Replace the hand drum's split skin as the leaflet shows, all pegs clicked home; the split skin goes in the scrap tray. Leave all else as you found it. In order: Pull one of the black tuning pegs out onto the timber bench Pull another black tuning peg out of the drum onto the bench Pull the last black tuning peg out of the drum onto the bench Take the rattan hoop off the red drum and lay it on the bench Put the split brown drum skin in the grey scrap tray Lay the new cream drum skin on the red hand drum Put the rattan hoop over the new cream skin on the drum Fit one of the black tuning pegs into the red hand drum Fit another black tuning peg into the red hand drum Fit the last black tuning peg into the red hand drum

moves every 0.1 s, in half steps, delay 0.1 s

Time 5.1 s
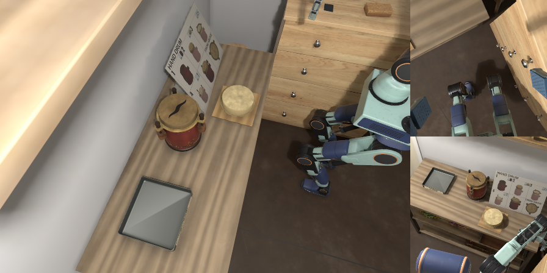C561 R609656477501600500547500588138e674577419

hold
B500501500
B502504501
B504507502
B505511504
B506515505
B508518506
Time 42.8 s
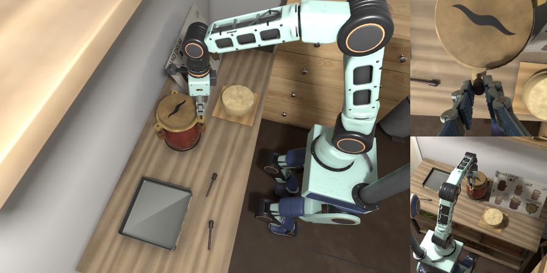C561 R494677373500600500476500597017e578584356

R500494500502390501500
R500490500502390501500
R499488502502396501500
R500494500502436501500
hold
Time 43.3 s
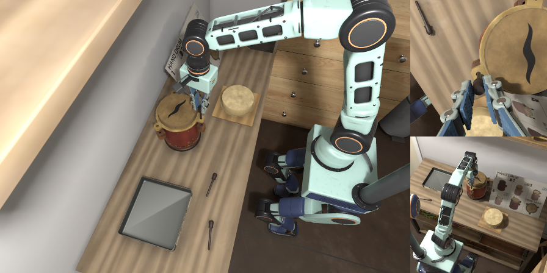C561 R494675373499600500408499539017e579584358

hold
hold
R500480500
R500460500
R502450501
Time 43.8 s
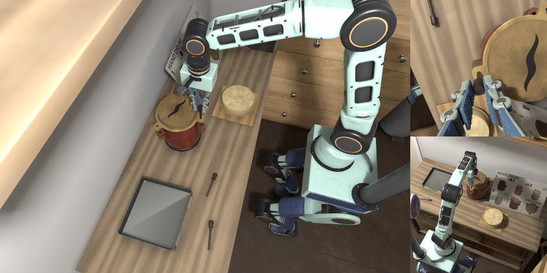C561 R494673373499600501405499530017e579583358

R504458497501500498500
R513466478504502496500
R525476454511504492500
R538506432517506493500
R549540419520508492500
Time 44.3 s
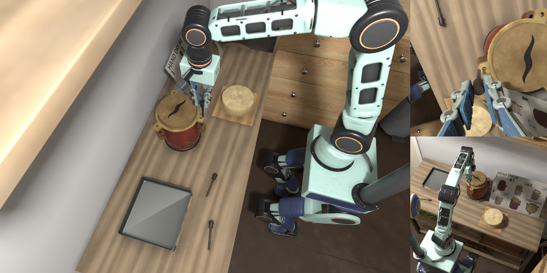C561 R498663367502600506405500532017e584581352

R550558418521508490500
R546564420519508489500
R545572422519508489500
R544576426518508491500
R542578429519508494500
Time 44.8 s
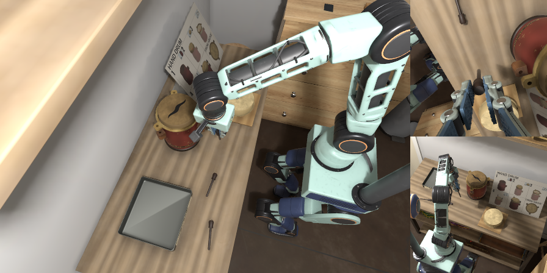C561 R510678347511597523408501539017e584580346

R541582431519508494500
R537584436514506494500
R532582444509504496500
R526576457505502498500
R519568467
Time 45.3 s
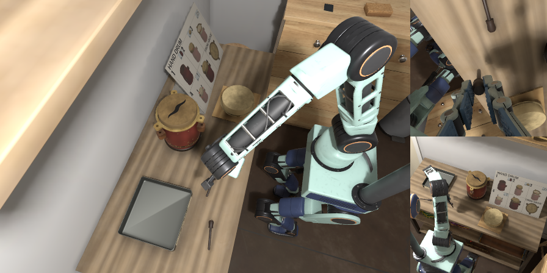C561 R520700329518591538410500544017e570586339

R512558481
R504552488
R495546484
R488540474
R483538467
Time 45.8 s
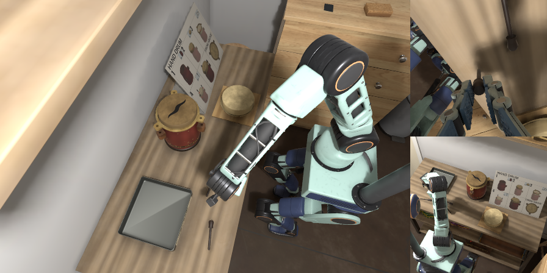C561 R522717322519590539410499544017e558593334

R483542467
R487546473
R490548479
R490542484497500501500
R493538487
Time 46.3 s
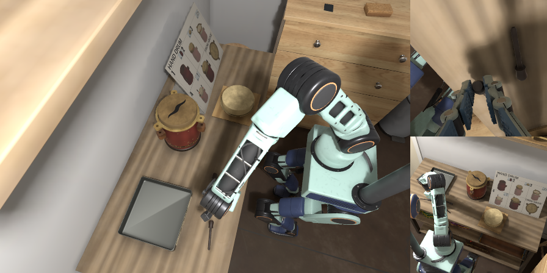C561 R519726315519590539410499544017e550600330

R496534491
R498528495499500502520
R499516497
hold
hold
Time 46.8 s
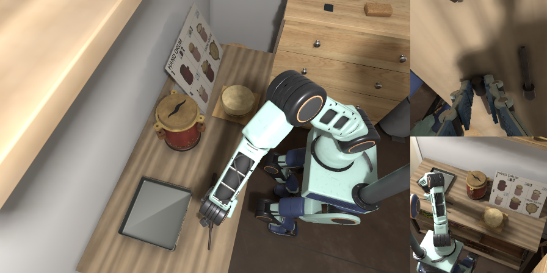C561 R517734313518590539410499544025e546605327

hold
hold
hold
hold
R494464508498516508513
R485428522496532516500
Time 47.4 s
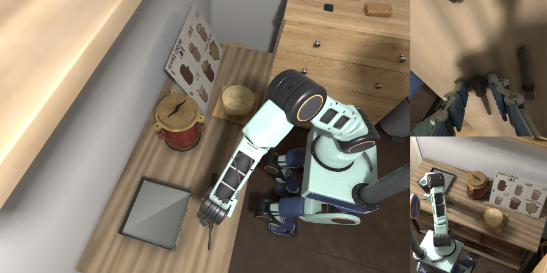C561 R517734313518591538411499546037e546605327

R480408541494542521500
R473406558493550523500
R472408571494552521500
R471412577495552520500
R471414581493552519500
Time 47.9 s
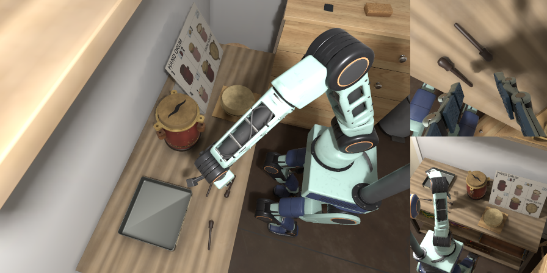C561 R510707329512596525444486582050e567587340

R469418585491552518500
R469422585491552518500
R470428588490552515500
R470430592489554513500
R469436594489552513500
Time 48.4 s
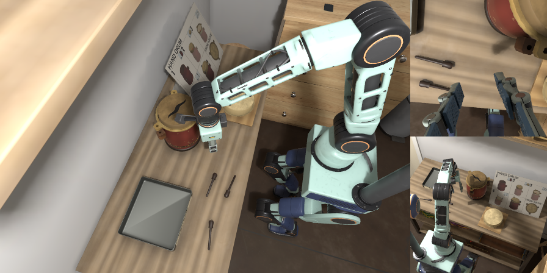C561 R503688350506599512488489599050e578582346

R469448590490548511500
R473464581491544509500
R478494567493538505500
R483516547494528504500
R490516524496516503500
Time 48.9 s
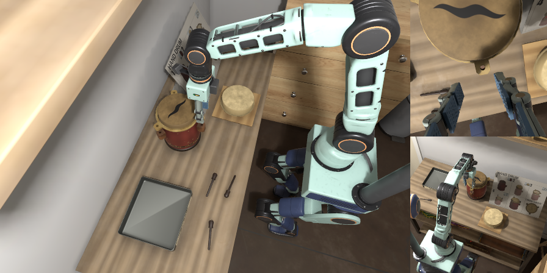C561 R496679371501600501530498596050e578583352

hold
hold
hold
R497528501500496500500
R496552503500494500500
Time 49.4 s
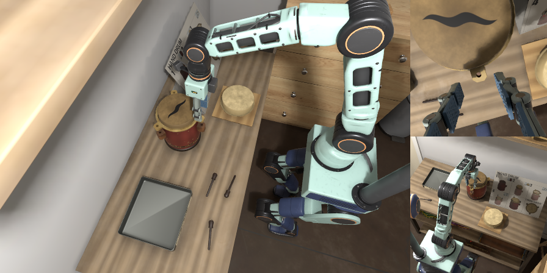C561 R495682373500600500533500594050e576584354

R498560504
R500548500
R500526500500500500500
R500510500
R500500500
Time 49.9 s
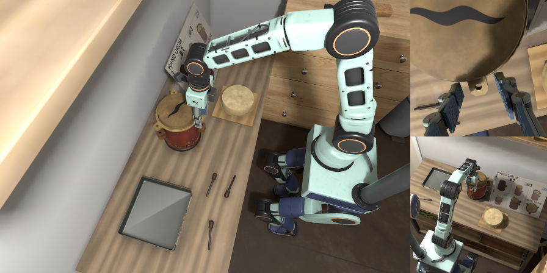C561 R494692374500600500531500595050e573586355

R500498500500500500460
R500498500500500500460
R500500500500500500460
R500500500500500500462
hold
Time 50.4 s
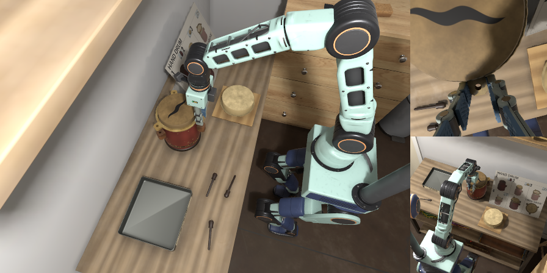C561 R495692374500600500532500595025e573586355

hold
hold
hold
R500492500
R500482500
R500470500
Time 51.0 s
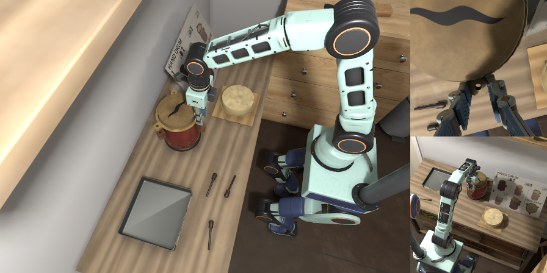C561 R495691374500600500532500595025e573585355

R500462500
R500454500
R500442500500502500500
R504422504500516500500
R508404511500534500500
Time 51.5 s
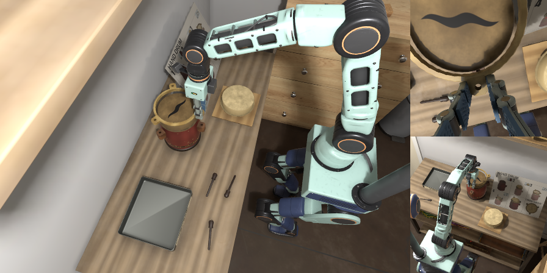C561 R494680374500600500532500595025e576584354

R518398527500542500500
R531408546500544500500
R545442571498546499500
R555480592498548499500
R558516598500548500500
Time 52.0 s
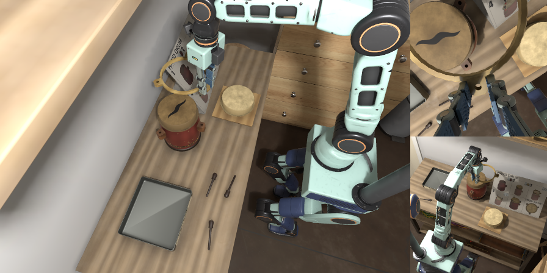C561 R501657384500600500565500576025e584581353

R559540596500548500500
R556556590500546500500
R553568587503546499500
R549572580503546499500
R549576580502546501500
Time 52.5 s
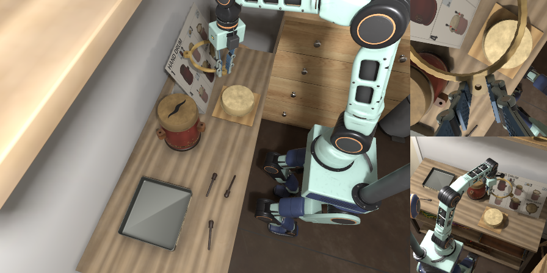C561 R517668409500600499591500540025e586581357

R548578579502546501500e490512538
R547582577500546500500
R543584571500546500500
R543588571502546501500
R542590568502542501500
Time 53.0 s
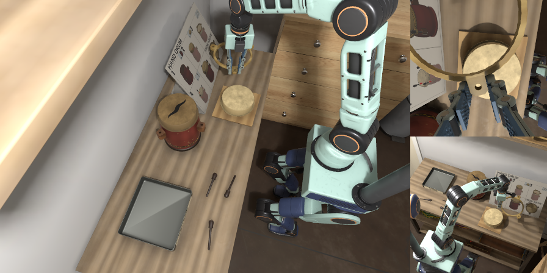C561 R529690430500600499600500497025e581585368

R541590565502536501500
R537590561502522501500
R531584554
R526578546
R520568537
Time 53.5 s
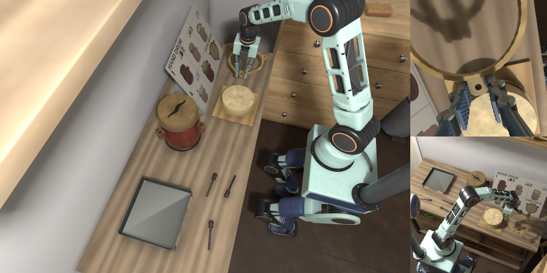C561 R541716448499600499596500471025e574597386

R513558522
R509548513
R505538507
R503532504
R499528502
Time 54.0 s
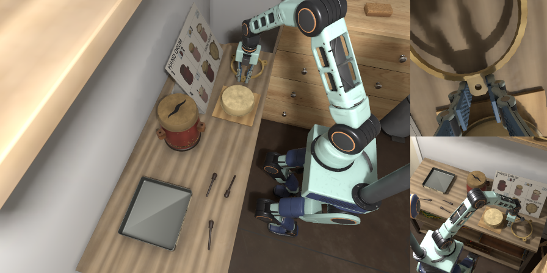C561 R544729453499600500596501472025e572602392

R500524500501500498525
R500514500
hold
hold
hold
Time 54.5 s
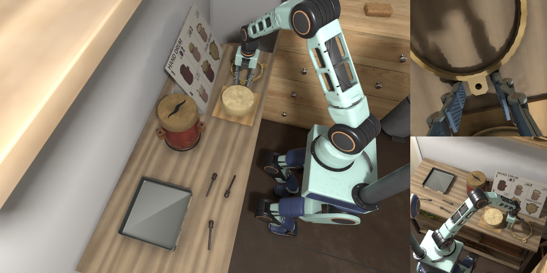C561 R544734453500600500596500472050e570605394

hold
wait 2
R500480500
R499458497502498501500
R495432493510488498500
R490416484518478495505
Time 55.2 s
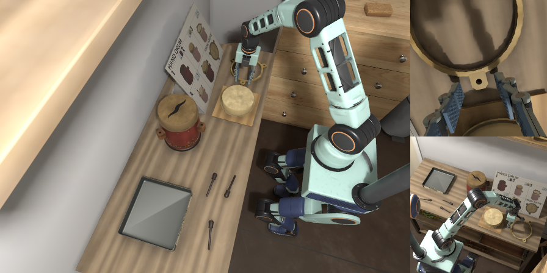C561 R544728453500600502596501473050e571603391

R478402469526472493500
R470402456527470491500
R463408444526468488500
R458414437527468487500
R452422429528470485500
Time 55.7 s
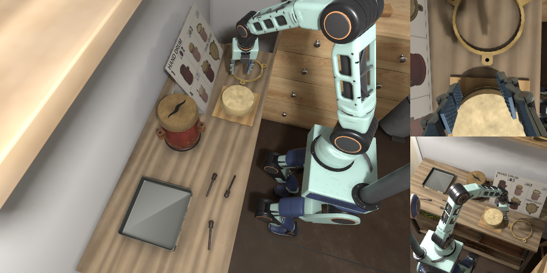C561 R536703442503597526600497500055e577587368

R448426425526470484500
R446434424525472481500
R445440421526472479500
R442442415526472479500
R443446416524474478500
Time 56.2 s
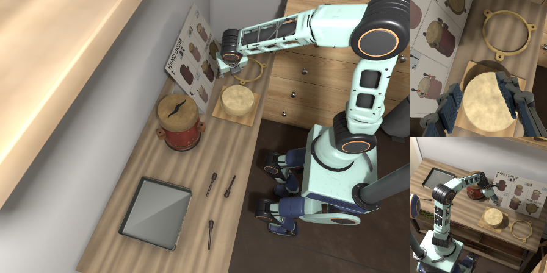C561 R522684421507586551594477525055e584581349

R441450417523474476500
R438456413524476474500
R437460411525478472500
R435466410525478472500
R435470410526478470500e436530466
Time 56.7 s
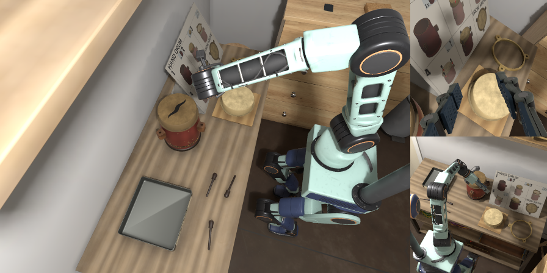C561 R506670398511569571578450537055e578582339

R436474408525480468500e430538461
R434482409523482467500
R431490405523482467500
R432498408525484468500
R433508411525486468500
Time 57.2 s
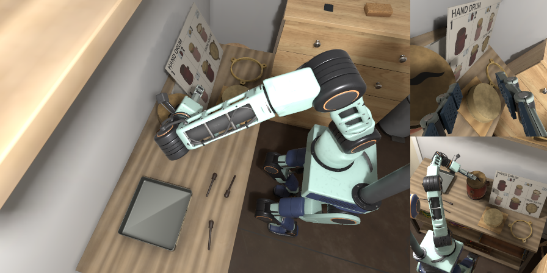C561 R487664372513548587553423535055e560593327

R432526413524488465500
R434544418523490462500
R442566438522490464500
R454584457523492467500
R471586481520494470500
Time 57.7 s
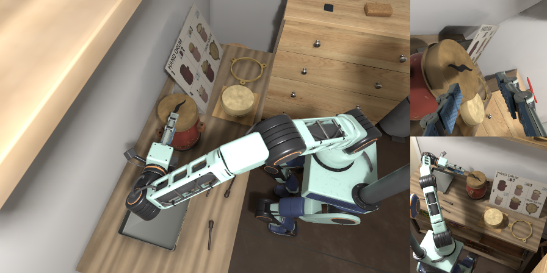C561 R470674351515523596523405520055e539621311

R484580496516496472500e474594471
R495566506513496478500
R498556508511496483500
R499530506
R501510503501500498500
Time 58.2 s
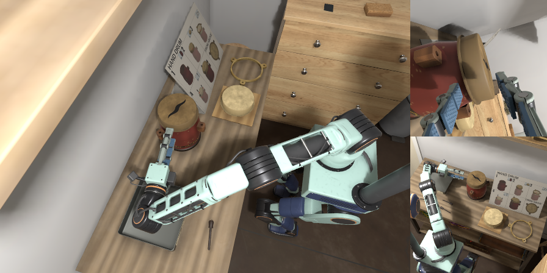C561 R467692350515507599502400507055e531645304

R500500500
hold
hold
hold
R502500505
R503498508
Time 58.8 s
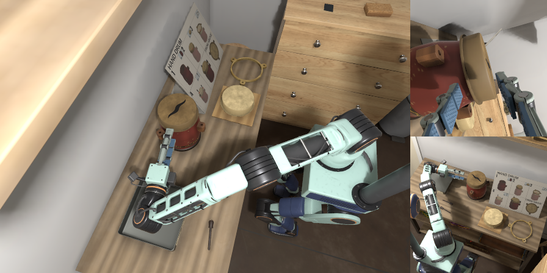C561 R467692351515507599502400507055e531646304

R502498510
R502498510
R502498510501500498500
R502498510
R502500510
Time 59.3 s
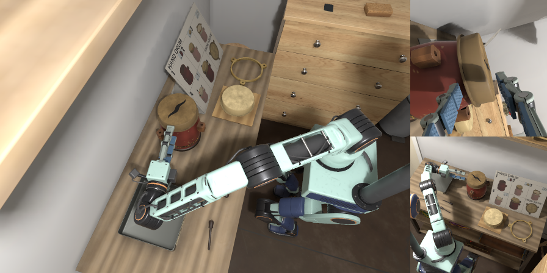C561 R468691353515506599501400506055e531644305

R502498510
R502498510
R502500510
R502502510
R502502510
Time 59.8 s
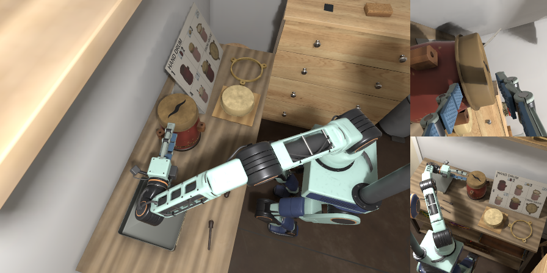C561 R468691356515506599501400506055e531643306

R502500510
R502500510
R500502509
R500502509
hold
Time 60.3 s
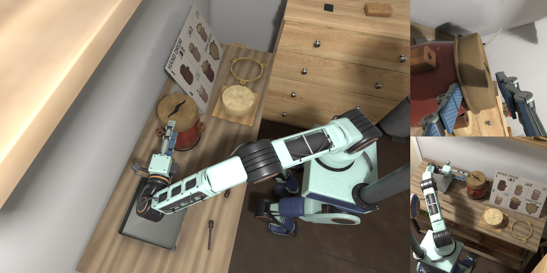C561 R468692359515506599501400506055e531642307

hold
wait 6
R500500500500500500460
R500500500500500500460
R500500500500500500460
R500500500500500500460
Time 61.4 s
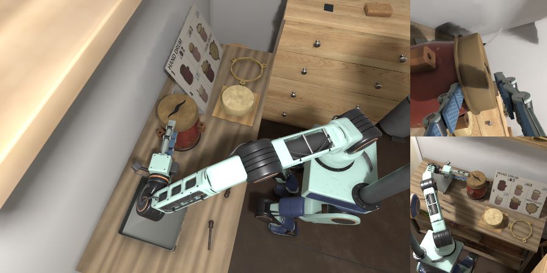C561 R469692359515507599501400507046e531641307

R500500500500500500490
R500500500500500500490
R500494500500500500490
R500484500
R500470500
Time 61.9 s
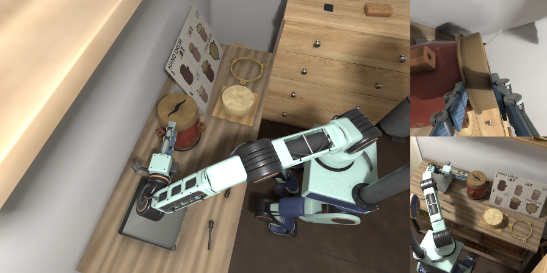C561 R468691359515507599501400507037e531640307

R500460500
R500452500
R502446501
R502456501
R500476500
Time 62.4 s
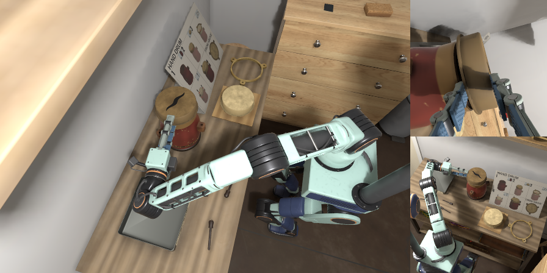C561 R469680359515507599501400507037e534634307

hold
R500500500
hold
R499484493496494498500
R496452476486486497500
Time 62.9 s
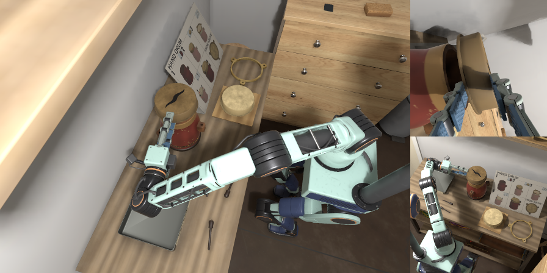C561 R469677359515507599501400507037e534632307

R496430449478478496500
R494432421475470496500
R492456400478466496500
R494488390479466496500
R493518385482464496500
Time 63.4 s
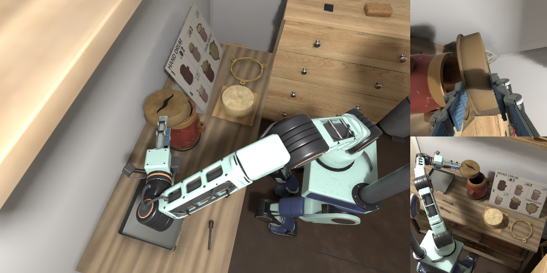C561 R467663343494525597494403524037e547613306

R495538388487464498500
R496554391489462499500
R496562400493460501500
R496568404495460502500e521496481
R497574407498460504500
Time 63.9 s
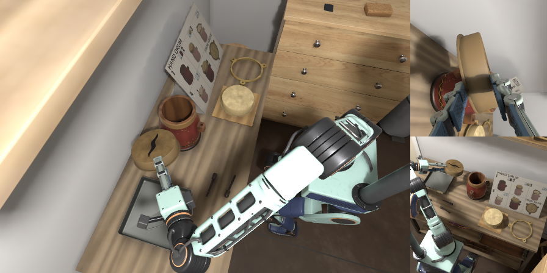C561 R466674313461536585482407531037e557608299

R499580412500462504500
R500584420502468505500
R498586428500478504500
R498580441
R499572457
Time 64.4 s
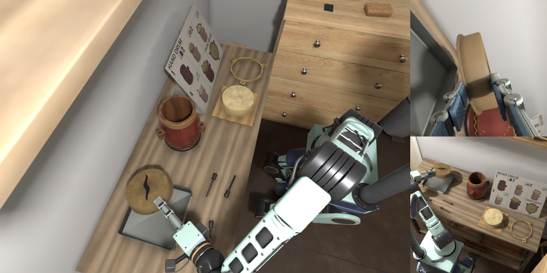C561 R465698289435533569477406524037e557619286

R500564473
R501546485500498500500
R501522494
hold
hold
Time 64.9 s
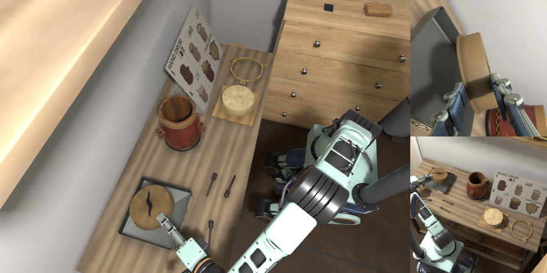C561 R465710283435533568477406524037e555627282

R500500500
R500502500
R500518500
R500536500
R500542500
